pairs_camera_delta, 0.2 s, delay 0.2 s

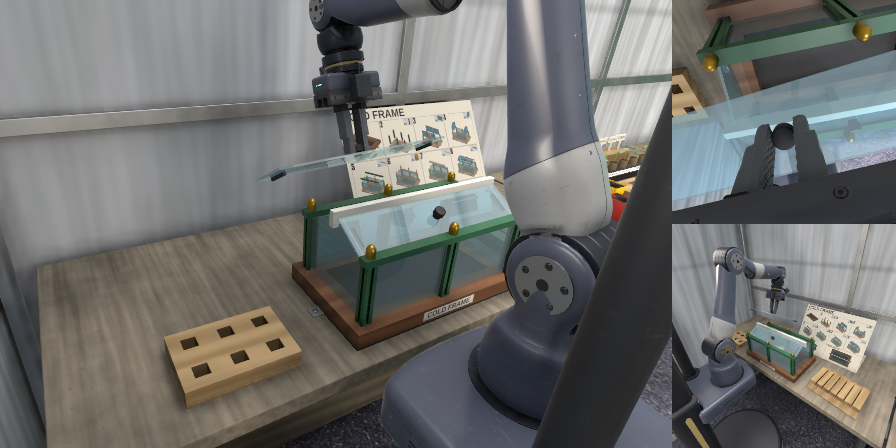R 34 -131 773, 16 97 19, 79 -24 57, 19. Base. Camera 504, 6 -89 -46

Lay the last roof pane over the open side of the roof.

position x=+80 y=-8 z=+35 rotation rx=-2.1 ry=+6.6 rz=+1.5 grip=-19
